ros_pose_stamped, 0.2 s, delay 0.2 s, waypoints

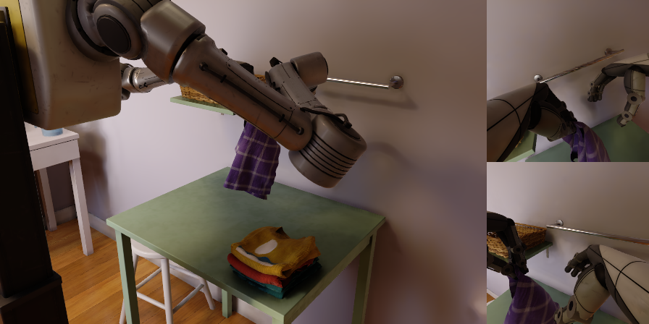R 625 -179 369, 6 56 -83, 97 15 18, 70, tips 12 8 134, 25 94 135, 6 94 135, -11 95 131. L 596 -82 393, 23 -32 -92, -97 1 -24, 0, tips 18 -45 135, 26 -56 136, 6 -54 137, -11 -51 131. Base. Camera -352 -831 662, 72 59 -36, 64 -77 0
right_pose: {position: {x: 0.6253, y: -0.1792, z: 0.3690}, orientation: {x: -0.604, y: -0.741, z: -0.247, w: 0.158}}
right_gripper: {position: 0.0701}
right_thumb: {thumb_x: 0.0115, thumb_y: 0.0076, thumb_z: 0.1341}
right_index: {index_x: 0.0250, index_y: 0.0937, index_z: 0.1353}
right_middle: {middle_x: 0.0062, middle_y: 0.0939, middle_z: 0.1350}
right_ring: {ring_x: -0.0112, ring_y: 0.0946, ring_z: 0.1314}
left_pose: {position: {x: 0.5963, y: -0.0818, z: 0.3934}, orientation: {x: 0.674, y: -0.711, z: 0.200, w: 0.030}}
left_gripper: {position: 0.0000}
left_thumb: {thumb_x: 0.0176, thumb_y: -0.0450, thumb_z: 0.1348}
left_index: {index_x: 0.0255, index_y: -0.0560, index_z: 0.1363}
left_middle: {middle_x: 0.0064, middle_y: -0.0544, middle_z: 0.1367}
left_ring: {ring_x: -0.0112, ring_y: -0.0510, ring_z: 0.1313}
base: {forward: 0.0000, left: 0.0000, turn_left: 0.000}

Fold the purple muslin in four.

right_pose: {position: {x: 0.6256, y: -0.1796, z: 0.3682}, orientation: {x: -0.604, y: -0.742, z: -0.245, w: 0.156}}
right_thumb: {thumb_x: 0.0115, thumb_y: 0.0077, thumb_z: 0.1341}
right_index: {index_x: 0.0251, index_y: 0.0940, index_z: 0.1351}
right_middle: {middle_x: 0.0063, middle_y: 0.0941, middle_z: 0.1348}
right_ring: {ring_x: -0.0113, ring_y: 0.0947, ring_z: 0.1312}
left_pose: {position: {x: 0.5963, y: -0.0808, z: 0.3928}, orientation: {x: 0.674, y: -0.710, z: 0.200, w: 0.031}}
left_thumb: {thumb_x: 0.0219, thumb_y: -0.0773, thumb_z: 0.1197}
left_index: {index_x: 0.0199, index_y: -0.0361, index_z: 0.1270}
left_middle: {middle_x: 0.0055, middle_y: -0.0424, middle_z: 0.1304}
base: {forward: 0.0001, left: 0.0006, turn_left: 0.000}
